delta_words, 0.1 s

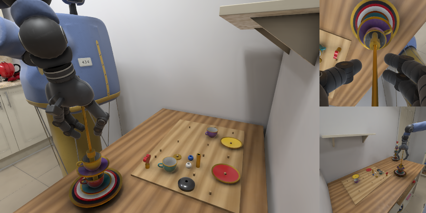R -216 236 451, 3 94 34, -99 0 10, 36, tips 0 -30 177, 15 28 178, -15 28 178. Base. Camera 475, 0 35 94, 100 1 0

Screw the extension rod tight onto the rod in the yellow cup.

R right 1 down 15 away 1 ccw 19 open 1t500500500i500500500m500500500 B500500500
